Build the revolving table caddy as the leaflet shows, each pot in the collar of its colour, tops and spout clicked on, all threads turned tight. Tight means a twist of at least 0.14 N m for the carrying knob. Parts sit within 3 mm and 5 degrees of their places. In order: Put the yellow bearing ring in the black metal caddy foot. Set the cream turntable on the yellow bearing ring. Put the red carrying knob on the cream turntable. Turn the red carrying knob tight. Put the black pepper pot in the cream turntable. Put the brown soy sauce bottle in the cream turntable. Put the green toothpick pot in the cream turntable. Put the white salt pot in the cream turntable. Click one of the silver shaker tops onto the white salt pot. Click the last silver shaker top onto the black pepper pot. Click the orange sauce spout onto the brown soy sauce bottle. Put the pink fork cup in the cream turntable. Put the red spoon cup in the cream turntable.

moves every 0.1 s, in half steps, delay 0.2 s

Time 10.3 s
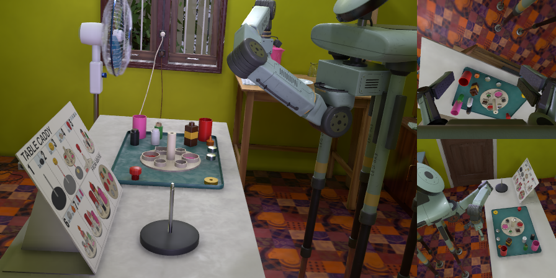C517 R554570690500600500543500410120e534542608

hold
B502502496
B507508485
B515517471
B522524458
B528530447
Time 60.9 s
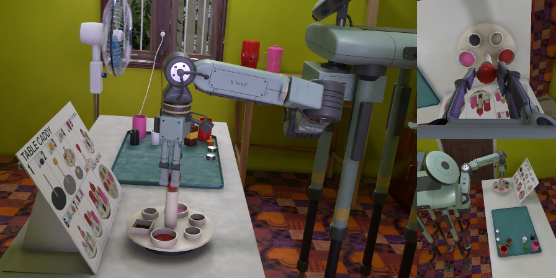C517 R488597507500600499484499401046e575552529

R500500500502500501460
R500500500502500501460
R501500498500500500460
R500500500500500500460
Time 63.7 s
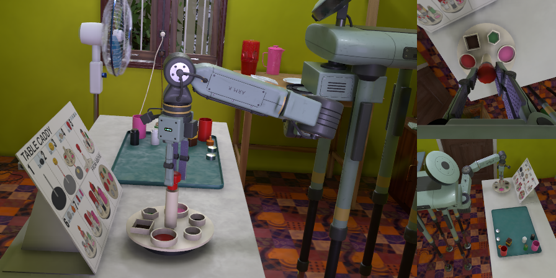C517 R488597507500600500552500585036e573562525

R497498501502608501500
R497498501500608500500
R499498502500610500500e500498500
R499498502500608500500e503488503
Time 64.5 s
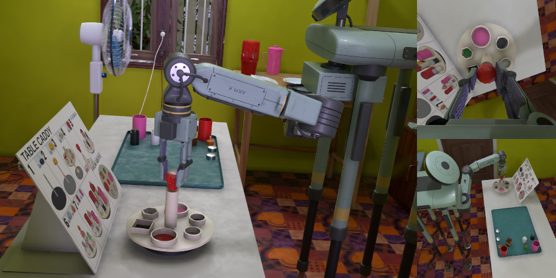C517 R488597507500600500582500442036e573562525

R500498500500586500500
R500498500500542500500
hold
hold
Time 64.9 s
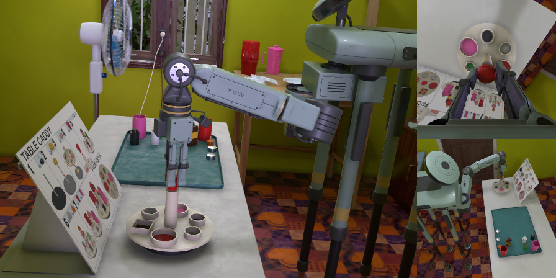C517 R488597507500600500535500407036e572564525

R500498500500500500510
hold
hold
hold
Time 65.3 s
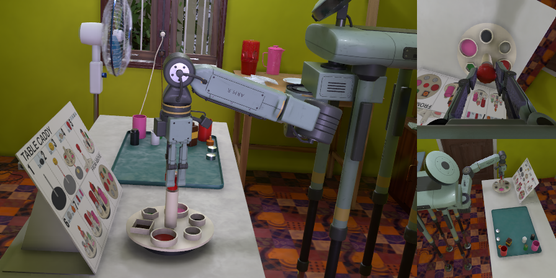C517 R488597507500600500535500406041e572564525

R500500500500492500500
R502500501500454500500
R502500501500412500500
R500500500500394500500
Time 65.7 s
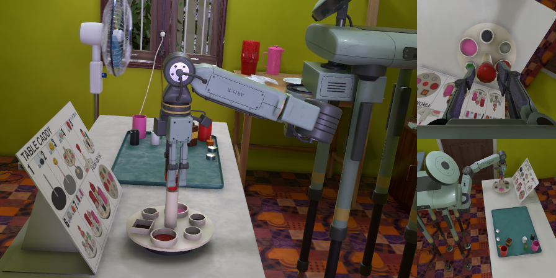C517 R488597507500600500549500413046e572563525

R500500500500392500500
R500500500500394500500
R500500500500392500500
R500500500500390500500
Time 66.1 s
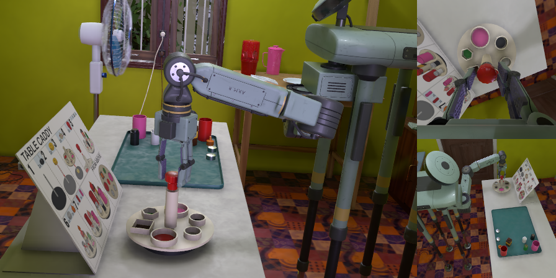C517 R488597507500600500597500475046e573561526

R500500500500392500500
R500500500500392500500
R500500500500394500500e506478508
R500498500500390500500
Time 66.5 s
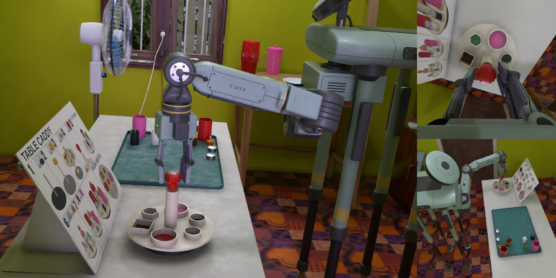C517 R488597507500600500584500554046e574557527

R500498500500394500500
R500500500500392500500e502498501
R500500500499390502500
R500500500499392502500
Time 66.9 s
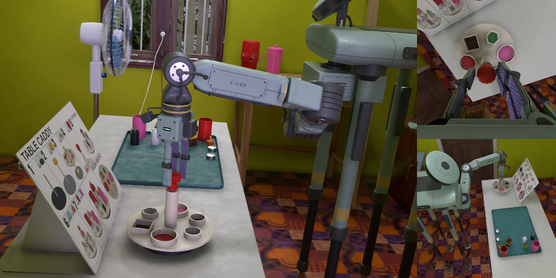C517 R488597507501600500517500599046e574554528

R500500500500392500500e499506497
R500500500500394500500
R501502498500390500500e499498502
R500498500500390500500e498504499
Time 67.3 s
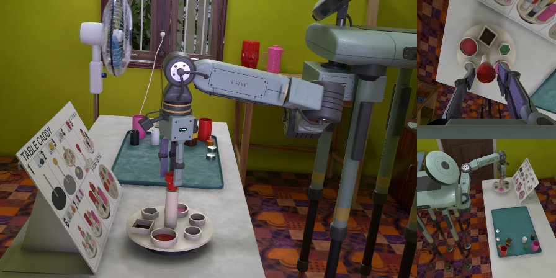C517 R488597507500600500440500580046e574553528

R500500500500392500500e499508497
R500500500500394500500
R500500500500394500500e500500500
R500498500500392500500e499506497
